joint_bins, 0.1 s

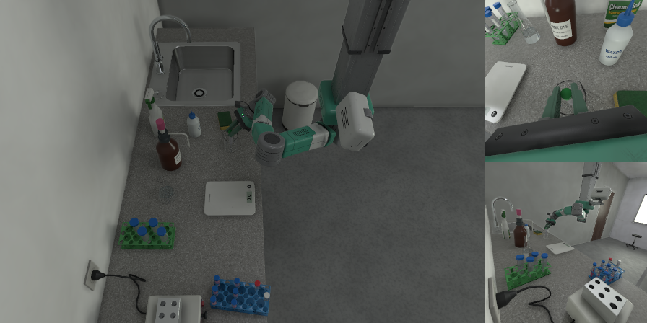R joints 53 106 96 136 -54 -101 59, -92 -450 1027, 29 -70 -65, -93 -38 0, 20. Torso joints 95. Base. Camera 974 -404 2329, -57 1 -82, 1 100 0

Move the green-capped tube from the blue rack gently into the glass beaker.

128 127 130 128 130 128 127 32 128 128 128 128
